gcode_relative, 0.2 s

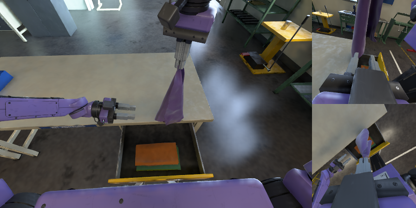R 406 -87 1273, 0 0 -100, -45 -89 0, 2. L 398 83 1036, 0 -97 -25, -100 1 0, 34. Base. Head -3 54. Camera 123 -4 1475, 58 -3 -81, -5 -100 0

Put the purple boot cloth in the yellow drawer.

T1 G91 G1 X-0.4 Y-0.2 Z0.0 A0.0 B0.0 C-7.9 S0.0
T2 G91 G1 X-2.4 Y-2.7 Z2.5
